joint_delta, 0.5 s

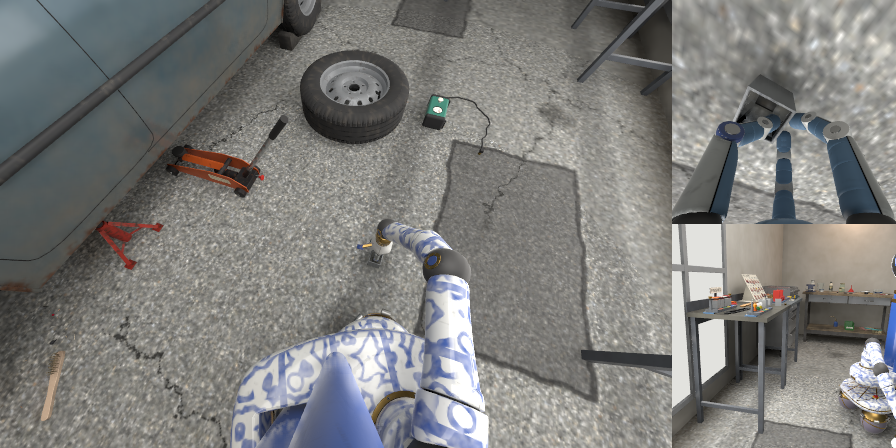R joints -60 97 30 58 -56 38 44, 192 507 62, 2 -1 -100, 48 87 0, 13, tips 0 -14 147, 14 8 147, -13 7 147. Torso joints 71. Base. Head 80 65. Camera -49 211 1073, 7 42 -91, 98 -17 0

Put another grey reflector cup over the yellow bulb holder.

R499499499501500498502487t500506499i493496498m507496497 B500500500
